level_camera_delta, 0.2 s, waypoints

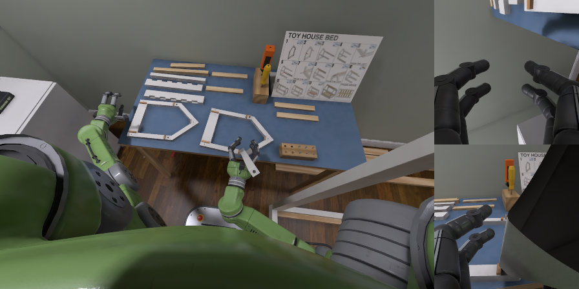R 113 618 306, 26 0 97, 97 -2 -26, 36, tips 19 -26 146, 18 26 146, -18 26 147, -18 -26 146. L -482 655 553, -6 31 95, -18 93 -31, 45, tips 18 30 147, 18 -31 147, -18 -31 147, -18 30 147. Base. Camera 738, 0 90 44, 100 0 0

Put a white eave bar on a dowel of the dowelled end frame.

R500500500500499501501t500500500i500500500m500501500r500500500 L500500500500500500501t500500499i500500500m500500500r500500500 B500500500
